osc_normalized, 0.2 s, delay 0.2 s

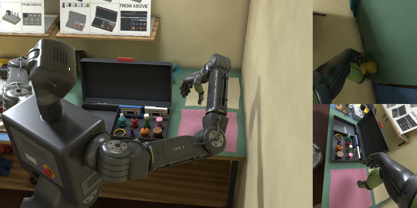R 558 -143 1018, 1 0 -100, 9 100 0, 59, tips 15 10 124, 21 84 125, 4 84 125, -12 85 122, -28 87 109. L 637 599 855, 46 49 -74, -73 69 0, 38, tips 15 -20 125, 21 -73 126, 4 -73 125, -13 -72 122, -27 -72 110. Base. Camera -446 -770 1953, 60 49 -63, 60 -80 -4

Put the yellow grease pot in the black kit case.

[0.000, 0.000, 0.000, 0.000, 0.000, 0.000, -0.23, 0.000, 0.000, 0.000, 0.000, 0.000, 0.000, 0.000, 0.000, 0.000, 0.000, 0.000, 0.000, 0.000, 0.000, 0.000, 0.000, 0.000, 0.000, 0.000, 0.000, 0.000, 0.58, 0.000, -0.024, -0.005, -0.005, 0.032, -0.008, 0.000, 0.027, -0.007, 0.000, 0.021, 0.000, 0.000, 0.018, -0.003, 0.000, 0.000, 0.000]
